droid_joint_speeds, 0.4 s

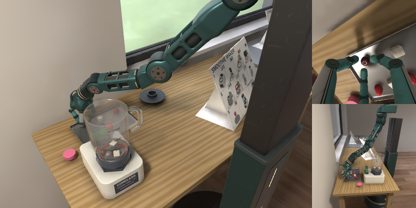R joints -40 34 44 -14 -30 -161, 533 361 35, 14 10 -99, -86 -49 -17, 32, tips 0 -23 153, 22 13 152, -21 12 153. Torso joints 825. Base. Camera -329 646 742, 62 -51 -59, -65 -76 -2

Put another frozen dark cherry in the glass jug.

[-0.01, 0.01, -0.11, -0.06, 0.09, 0.07, 0.81, 0.000, 0.005, -0.001, -0.002, -0.001, -0.001, 0.000, 0.000, 0.000, 0.000, 0.000, 0.000, 0.000]
